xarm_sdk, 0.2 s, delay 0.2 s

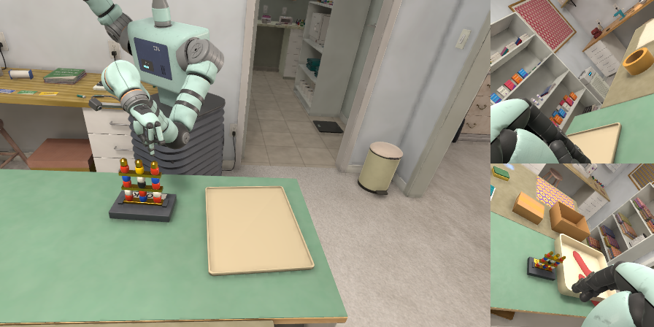R 405 4 474, 0 0 -100, 100 0 0, 81, tips 13 -10 103, 18 89 104, 3 90 105. L 499 449 178, 12 32 -94, -8 -94 -33, 0, tips 17 -37 68, 15 -37 104, 5 -37 62. Base. Camera 882 936 536, -73 -44 -53, -56 82 9
right.set_servo_cartesian([405.3, 3.7, 474.1, 179.9, -0.1, 90.0])
right.set_gripper_position(850)
right.move_thumb(12.6, -10.3, 103.3)
right.move_index(17.8, 89.0, 104.3)
right.move_middle(3.4, 89.6, 105.3)
left.set_servo_cartesian([498.8, 449.1, 177.8, -160.6, -5.0, -6.5])
left.set_gripper_position(0)
left.move_thumb(17.4, -36.7, 67.5)
left.move_index(15.1, -37.4, 103.6)
left.move_middle(4.8, -36.8, 62.3)
base.move(0.0, 0.0, 0.0)

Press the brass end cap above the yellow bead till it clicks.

right.set_servo_cartesian([405.7, 4.0, 473.8, 179.9, -0.1, 90.0])
left.set_servo_cartesian([505.7, 439.3, 177.7, -160.7, -5.0, -6.5])
left.move_thumb(17.9, -36.7, 67.0)
left.move_index(15.2, -38.1, 103.5)
left.move_middle(4.8, -36.8, 62.2)
